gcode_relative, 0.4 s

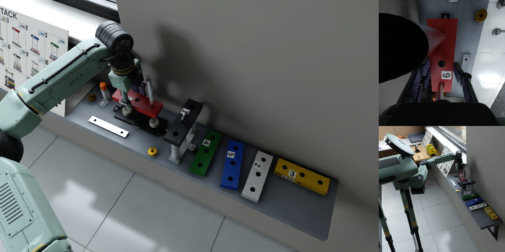R 762 149 117, 10 -2 -99, -98 14 -10, 50. Base. Camera 262 -176 806, 54 15 -83, 30 -95 2

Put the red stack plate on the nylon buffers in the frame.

G91 G1 X-0.1 Y0.2 Z-48.9 A0.0 B0.0 C0.0 S39.5
